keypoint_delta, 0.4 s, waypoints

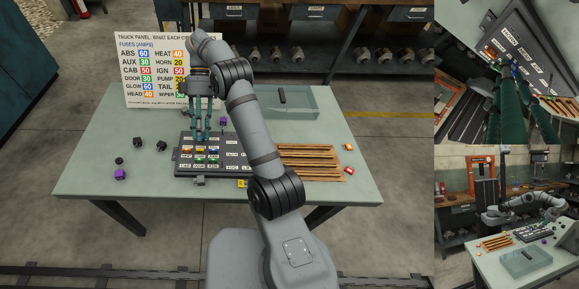R -60 562 450, -1 75 -66, 4 66 75, 34. Base. Head 2 54. Camera 646, 0 81 59, 100 0 0

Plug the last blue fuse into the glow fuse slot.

R501511504498500503497491488 B500500500 E499500
